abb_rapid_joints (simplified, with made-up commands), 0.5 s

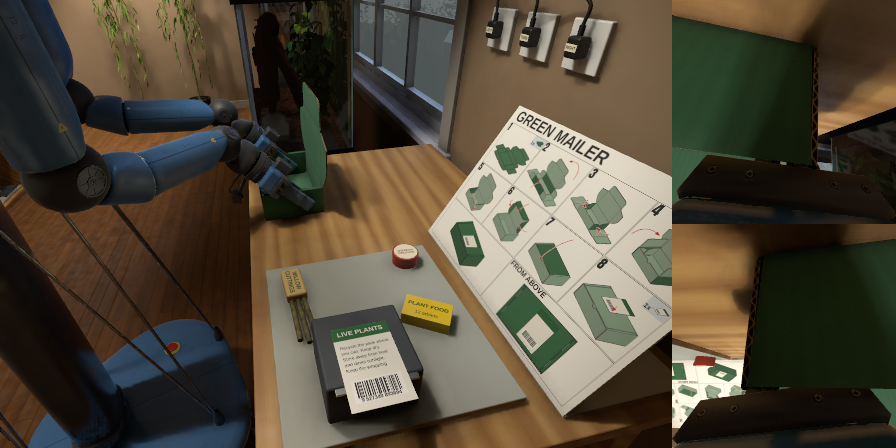R joints -37 -4 87 -44 -64 62, 485 -84 796, 66 -28 -69, 27 95 -14, 18. L joints -8 -5 88 9 -40 -13, 540 130 792, 67 -19 -72, 28 96 1, 13. Torso joints 725. Base. Camera 180 -774 1239, 40 72 -56, 87 -50 -3
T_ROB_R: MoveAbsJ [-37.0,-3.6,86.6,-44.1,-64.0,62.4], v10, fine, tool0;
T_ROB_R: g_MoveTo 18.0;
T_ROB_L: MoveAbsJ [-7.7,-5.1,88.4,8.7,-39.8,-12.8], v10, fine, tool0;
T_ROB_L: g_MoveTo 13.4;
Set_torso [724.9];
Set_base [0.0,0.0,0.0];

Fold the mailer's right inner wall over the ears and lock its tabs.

T_ROB_R: MoveAbsJ [-36.2,-4.8,89.9,-41.9,-63.5,62.2], v30, fine, tool0;
T_ROB_R: g_MoveTo 37.6;
T_ROB_L: MoveAbsJ [-7.9,-5.6,89.1,9.0,-39.5,-12.9], v10, fine, tool0;
T_ROB_L: g_MoveTo 7.1;
Set_torso [723.5];
Set_base [-0.1,0.3,0.1];
